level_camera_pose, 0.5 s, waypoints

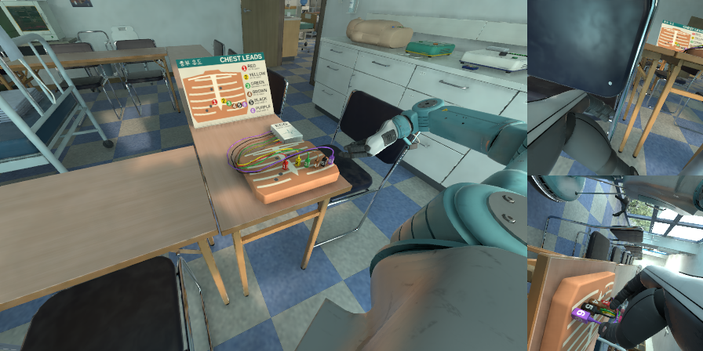R 259 356 512, -66 56 50, -61 0 -80, 13, tips 15 28 124, 16 67 125, 7 45 64. L -117 616 -132, 51 56 65, 78 1 -62, 96, tips 15 12 123, 21 -106 124, 4 -106 125. Base. Head -48 42. Camera 1185, 0 67 74, 100 0 0
R565589378434556550439500420013t500500500i500500500m500500500 L471654217551556565578501438096t500500500i500500500m500500500 B500500500 E500500

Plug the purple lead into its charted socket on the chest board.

R570571369434556550439500421024t500492501i499507500m499498509
